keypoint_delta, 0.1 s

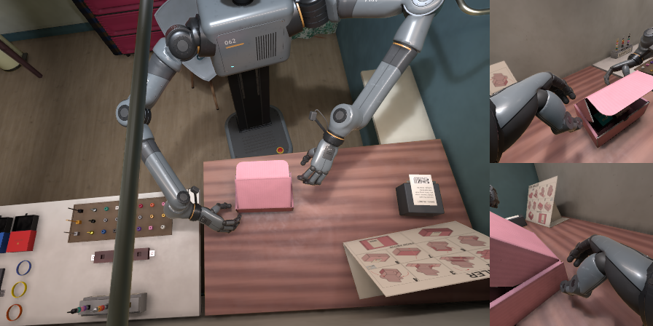R -145 1004 166, 60 70 38, 58 -6 -81, 42, tips 17 17 123, 26 76 125, 6 76 124, -15 76 121. L 116 862 283, -45 89 -7, 15 15 98, 41, tips 17 -18 123, 26 -75 124, 6 -76 124, -15 -76 121. Base. Camera 1858, -9 94 34, 100 10 0

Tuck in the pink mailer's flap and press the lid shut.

R513503502501500497496501505t500500500i500499500m500499500r500500500 L480479496518507499522512507t500499500i500500500m500500500r500500500 B500500500
